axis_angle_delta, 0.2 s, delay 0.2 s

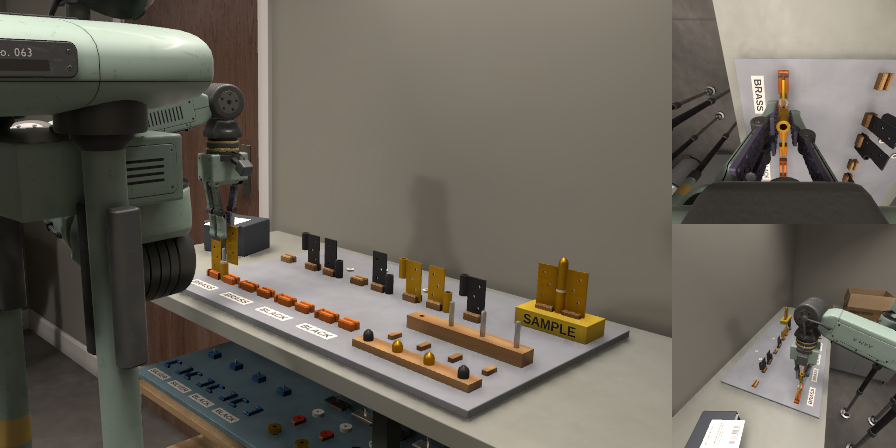R 597 273 124, 0 0 -100, 99 -10 0, 14. Base. Camera -294 -798 425, 74 64 -21, 66 -75 2

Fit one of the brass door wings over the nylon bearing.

position: 0.1 0.1 -0.3; rotation: -0.93 -0.35 -0.11 0.2; gripper: 0.0
base: 0.0 0.0 0.0
